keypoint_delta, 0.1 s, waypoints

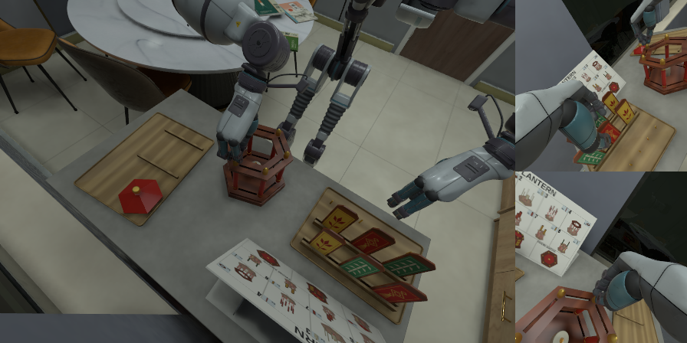R -8 486 356, -1 100 0, -58 -1 -81, 0, tips 22 52 153, 34 65 155, 9 64 154. L 386 449 221, -1 100 0, 86 1 51, 40, tips 22 -28 153, 34 -88 155, 9 -88 154. Base. Camera 704, 8 85 53, 100 -9 0

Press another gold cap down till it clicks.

R499520500504501504498501496t500506498i499495499m500496499 L499500500505500503498501497t500501500i500500500m500500501 B501501500
